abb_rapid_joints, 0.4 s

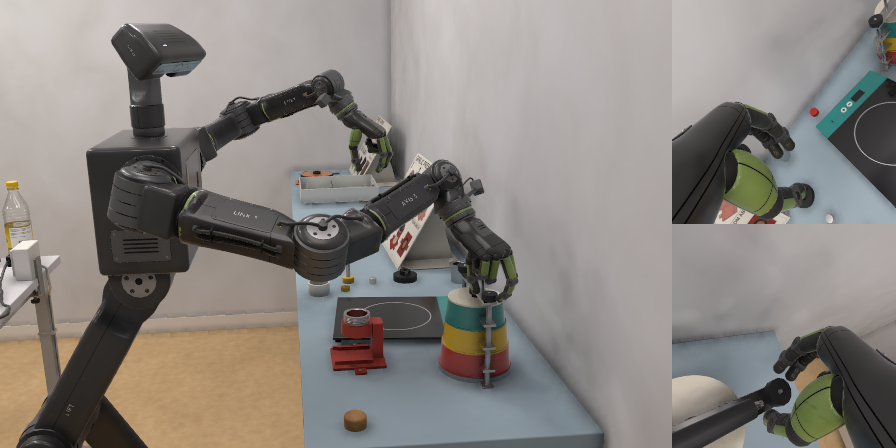R joints 74 17 -60 65 27 -100 78, 655 -191 194, 0 0 -100, 69 -73 0, 39, tips 13 20 124, 24 73 126, 6 74 125, -10 42 59, -22 40 54. L joints 110 70 -88 106 -89 73 -162, 486 308 341, 0 1 -100, -94 34 0, 35, tips 15 -22 125, 24 -71 125, 6 -71 125, -10 -41 66, -21 -39 59. Torso joints 459. Base. Camera 310 -1429 664, 5 96 -26, 100 -6 -3
T_ROB_R: MoveAbsJ [74.1,17.3,-60.0,64.8,27.3,-99.8,78.2], vmax, fine, tool0;
T_ROB_R: g_MoveTo 38.6;
T_ROB_R: Set_thumb [13.4,19.8,124.1];
T_ROB_R: Set_index [24.2,73.2,125.7];
T_ROB_R: Set_middle [6.0,73.6,125.2];
T_ROB_R: Set_ring [-9.8,41.9,58.7];
T_ROB_R: Set_little [-22.1,40.3,53.6];
T_ROB_L: MoveAbsJ [110.1,69.9,-87.6,106.0,-89.2,73.3,-161.9], vmax, fine, tool0;
T_ROB_L: g_MoveTo 34.6;
T_ROB_L: Set_thumb [15.3,-21.7,124.6];
T_ROB_L: Set_index [24.1,-71.3,125.0];
T_ROB_L: Set_middle [6.2,-71.2,125.2];
T_ROB_L: Set_ring [-9.7,-40.5,65.7];
T_ROB_L: Set_little [-21.5,-38.9,59.5];
Set_torso [458.9];
Set_base [0.0,0.0,0.0];

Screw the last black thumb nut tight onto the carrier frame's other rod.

T_ROB_R: MoveAbsJ [74.1,17.6,-59.9,64.8,27.3,-99.7,78.1], vmax, fine, tool0;
T_ROB_R: g_MoveTo 38.3;
T_ROB_R: Set_thumb [14.4,19.8,124.1];
T_ROB_R: Set_index [24.1,73.5,125.6];
T_ROB_R: Set_middle [6.0,73.0,125.2];
T_ROB_R: Set_ring [-9.7,41.7,63.8];
T_ROB_R: Set_little [-21.4,39.6,58.1];
T_ROB_L: g_MoveTo 34.5;
T_ROB_L: Set_thumb [15.1,-21.1,124.6];
T_ROB_L: Set_index [24.2,-70.5,125.2];
T_ROB_L: Set_ring [-9.8,-40.4,65.9];
T_ROB_L: Set_little [-21.3,-38.9,59.6];
Set_base [0.0,-0.1,0.0];
